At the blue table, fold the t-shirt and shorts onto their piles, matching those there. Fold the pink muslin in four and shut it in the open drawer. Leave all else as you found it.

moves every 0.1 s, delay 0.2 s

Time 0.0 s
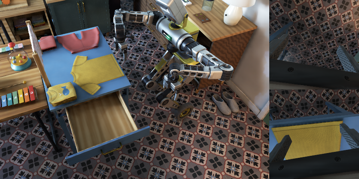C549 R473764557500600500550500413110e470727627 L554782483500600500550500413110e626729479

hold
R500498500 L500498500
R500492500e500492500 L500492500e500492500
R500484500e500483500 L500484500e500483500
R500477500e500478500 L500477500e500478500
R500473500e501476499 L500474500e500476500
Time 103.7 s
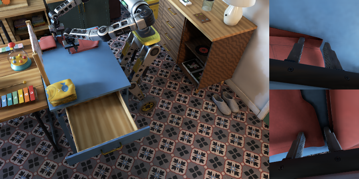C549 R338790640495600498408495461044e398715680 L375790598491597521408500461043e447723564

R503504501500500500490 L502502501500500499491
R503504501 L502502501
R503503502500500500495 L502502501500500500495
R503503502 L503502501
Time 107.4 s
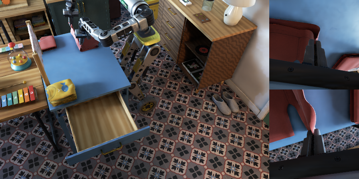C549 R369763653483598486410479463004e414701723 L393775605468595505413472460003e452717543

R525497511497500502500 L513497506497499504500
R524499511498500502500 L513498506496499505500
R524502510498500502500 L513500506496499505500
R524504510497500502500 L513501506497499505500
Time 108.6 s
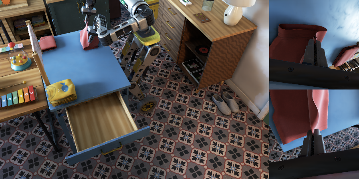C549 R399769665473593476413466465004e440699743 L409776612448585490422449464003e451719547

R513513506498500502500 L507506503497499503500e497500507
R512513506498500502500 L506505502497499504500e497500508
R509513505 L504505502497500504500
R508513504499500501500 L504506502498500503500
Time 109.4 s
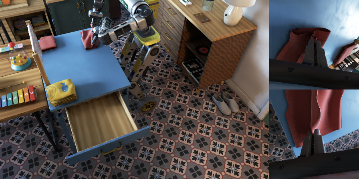C549 R408780669468590471415460467004e446697745 L414781614441579484428439466003e450722552

hold
hold
hold
R498501500500500502500 L499501499499499502500
R496502499499500503500 L498501499498499504500
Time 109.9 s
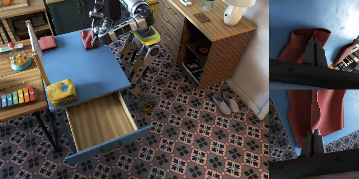C549 R408781669469590470414459468004e447697746 L414781614440578484429438467003e450722553

R496503498498500503500 L498501499498500505500
R496503498498500504500 L498502499498500505500
R496503498499501504500 L497502499498500505500
R497503498499501503514 L497501498498499504514
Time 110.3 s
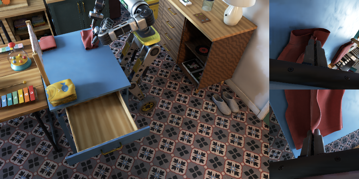C549 R407782669465588468416455468004e446697745 L413782614436574482432434468003e449723554

R499500499499500502513 L500498499499499503513
R501497501500500500509 L502496501499500501514
R505497502501500497500 L505496503500501499500
R508497503502499494508 L507497504501500497507
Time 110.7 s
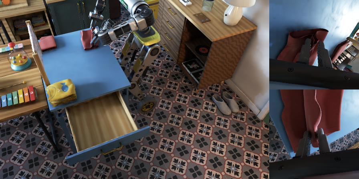C549 R406783668461586467418452470017e446698745 L413781613432570480436429469016e449723555

R509496504502499493500 L508497504501500497500
R509496504502499492500e507500503 L510496504502500497500
R511496505502499490500 L511496504503500494500
R512496505501498489504 L512495504503501491504
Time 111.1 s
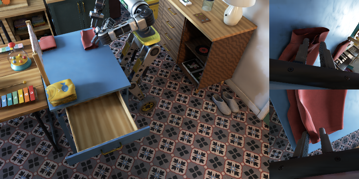C549 R409781670469590470414460468025e448697746 L416780615435573481433432469024e449723555

R513496505501498488500 L513495504504501490500
R513495505501498488500 L512495504504500490500
R512495505501498488500 L513495504504500490500
R510495505501499489505 L513494503504500490505
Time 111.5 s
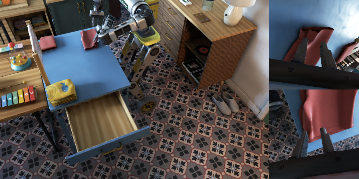C549 R415779672486595471410476465029e451695747 L421778617445582486425444466028e450723553

R504489504502499491500 L510489497505500489500
R497482503504499492503 L507484490506501488500e504489481
R493479502505499493500 L506481487506501487500e505487478
R493480501504499494500 L506481489505501487500e506492481
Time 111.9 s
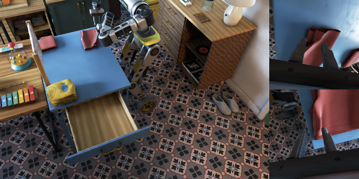C549 R418775674501596473408491463037e450695747 L426774616459591492417459462033e451721547

R496488501502499496500 L504489493503500492500
L501497498501500498503
R499500500 L500500500500500500500
hold
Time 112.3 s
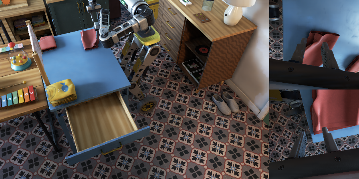C549 R416768675509597478408500461037e448696746 L428767612473596498411474461035e453719542

hold
R500500500
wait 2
R497498497501503499500 L501497493
R494497494502507499503 L502495486
R492497491502508499500 L503493482499500501500
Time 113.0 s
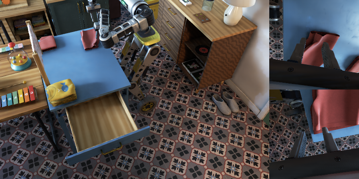C549 R415768675509597478408500461037e448696746 L428767612473596498412474461036e453719542

R491497490502509499500 L503492480498500501503
R491496489502510499500 L503492478498500501500
R492496487502510499500 L502492475498500501500
R492496484503511498500 L501491473498499501500
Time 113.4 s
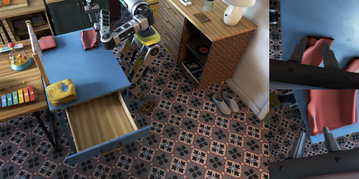C549 R411766670508598479403503474040e440698743 L429764604471596496412472462039e457716534

R492496482503512498503 L500490472498499502500
R493497480503513499500 L499490470
R494497478503514499500 L498491469498500501503
R494497476503514499500 L496491469498500502500
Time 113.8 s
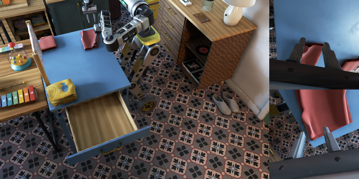C549 R408765663507598482401506492043e431700738 L430760592469595493413469462039e464713524

R495498474503515499503 L494491469498500502500
R496499472503515499500 L493491468498500501500
R497500472503515499500 L492491468498499502500
R498501471503516499500e475502472 L490492469498499502500
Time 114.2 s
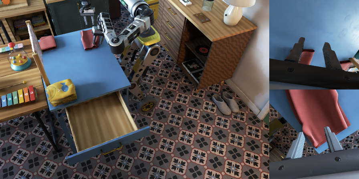C549 R405764652506599486401508514046e419703728 L427756578467594491414466463042e473709515

R499502470503516499500 L489493470497500502500
R500502470503516499500 L489493472
R501504471503517499504 L488494473498500501500
R501505472503516500500 L488495474498499502500
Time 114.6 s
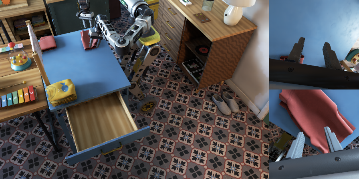C549 R405764639505599489408508538046e408705715 L423752564464592488415462464042e481706509

R502506473502516500500 L487495476498499502500
R503506474502516500500 L488495479
R503507476503515500500 L488496481499500501500
R503509478503514500500 L489497483
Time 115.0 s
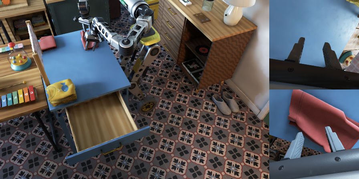C549 R405766627503600493420507560050e401708701 L417750553462591485416460464042e485705507

R503509480502514500503 L491498486499500501500
R503509483502513501500 L495499492499500501500e502497499
R502510485502513501500 Le500497500
R502510488501512500500 L500500500
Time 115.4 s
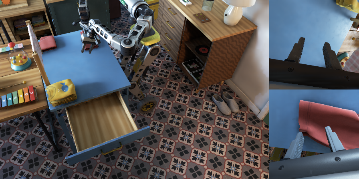C549 R406770617502600496436504576053e398710690 L413749546461591484416458465042e487704506

R503510490501511500500
R503510491501510501500
R502509493501509501500e499501490
R501509495501508501500
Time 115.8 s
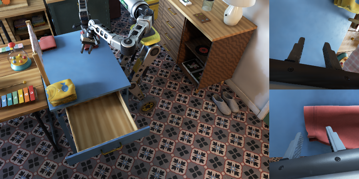C549 R407774612501600498449502586053e398713685 L413749546461591484416458465042e487704506

R501508496501507500500
R501504497501504500500
R501501499
hold
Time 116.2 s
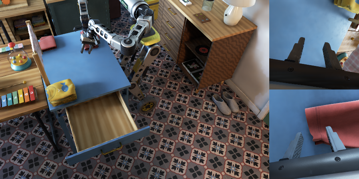C549 R408778610500600500461500592053e398714680 L413749546461591484416458465042e487704506

hold
R500507502501500500500
R501514503502500501500
R501517503502500501500
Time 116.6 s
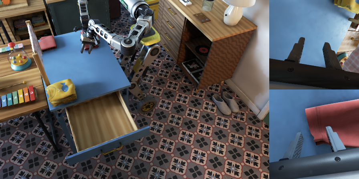C549 R408779610500600501461499592053e398715680 L413749546461591484416458465042e487704506

R501516503502500501500
R500513502
R500509501
R500506500
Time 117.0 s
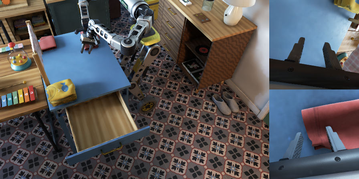C549 R409786611499600504461496592053e399718679 L413749546461591484416458465042e487704506

R500506500
R500507500
R500507500
hold
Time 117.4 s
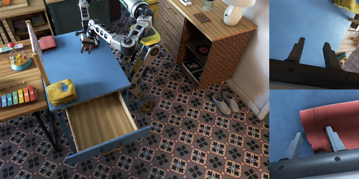C549 R408789611498600504461496592053e399719679 L413749546461591484416458465042e487704506

hold
R500501501500500500496
R499501503500500500491
R499501503
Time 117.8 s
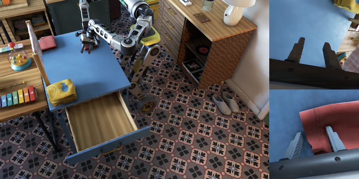C549 R408790611498600504461496592051e399720679 L413749546461591484416458465042e487704506

R499502503500500500494
R498502504
R498502504500500500494
R498502504
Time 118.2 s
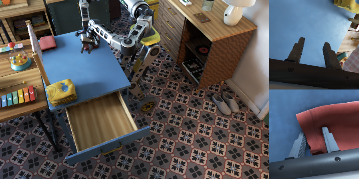C549 R408790612498600504461495592037e399720680 L413749546461591484416458465042e487704506

R499502504500500500494
R499502504
R498502504500500499494
R498502504
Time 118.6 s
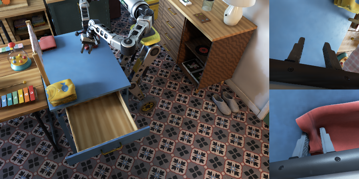C549 R407790613498600504461495592027e399719681 L413749546461591484416458465042e487704506

R498502505501501500493
R499502505
R499503505500500500492
R498503506500500500492
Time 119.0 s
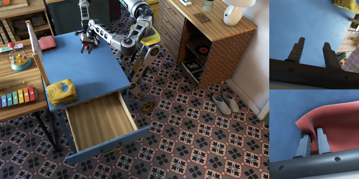C549 R407790615498600504461495592016e399719682 L413749546461591484416458465042e487704506

R497505508
hold
hold
hold
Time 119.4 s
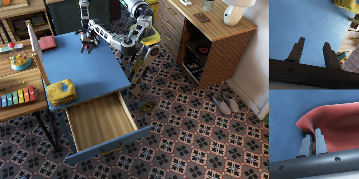C549 R406789616498600504461496592008e399719684 L413749546461591484417458465042e487704506

R499499505500500499500
R498494507498500498500
R497490508497500498500
R497487507497500499495
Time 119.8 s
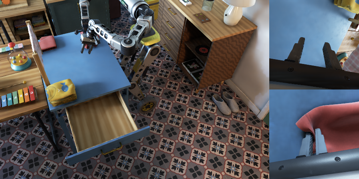C549 R406789617498600503461496592007e399718685 L413749546461591484416458465042e487704506

R497486507496500499500
R497485508496500498500
R496485509496500498500
R495485510496500498500
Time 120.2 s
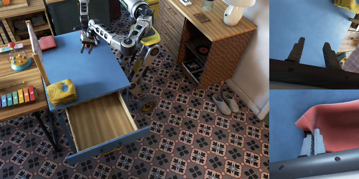C549 R405784620500600498461502592004e400716692 L413749546461591484416458465042e487704506

R495485512496500498500
R495485513495500497500
R494485513495500497500
R493486514495500498500
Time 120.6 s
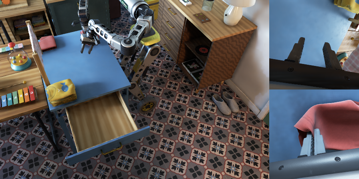C549 R403776625504599491461510592004e403712704 L413749546461591484416458465042e487704506

R493487516495500498500
R493487517494500497500
R493489517494500497500
R493491518495500498500
